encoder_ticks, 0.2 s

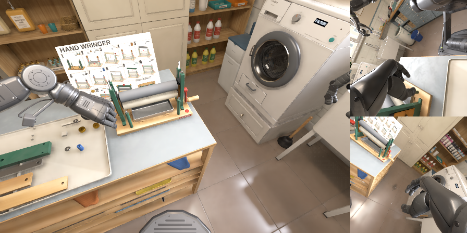R joints 75 101 -51 122 103 -72 4, 330 -400 1163, 0 0 -100, 94 34 0, 33, tips 15 23 125, 23 71 126, 6 71 126, -10 40 66, -22 39 59. L joints 76 68 -81 106 119 -65 -88, 402 234 994, 26 -12 -96, 36 93 -2, 18, tips 15 -24 125, 15 -71 125, 7 -43 74, -10 -41 66, -22 -39 60. Torso joints 351. Base. Head 0 50. Camera 71 -1 1438, 64 0 -77, 0 -100 0
2905,3197,1469,3431,3219,1226,2098,33,15,23,125,23,71,126,6,71,126,-10,40,66,-22,39,59,2910,2817,1131,3249,3404,1310,1045,18,15,-24,125,15,-71,125,7,-43,74,-10,-41,66,-22,-39,60,351,0,0,2048,2048,2617

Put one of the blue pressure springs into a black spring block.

2905,3197,1468,3431,3218,1227,2098,32,15,23,125,23,70,126,6,71,126,-10,40,66,-21,39,59,2890,2863,1109,3195,3447,1237,883,19,15,-23,125,15,-71,125,7,-43,73,-10,-41,65,-21,-39,60,351,0,0,2048,2048,2617
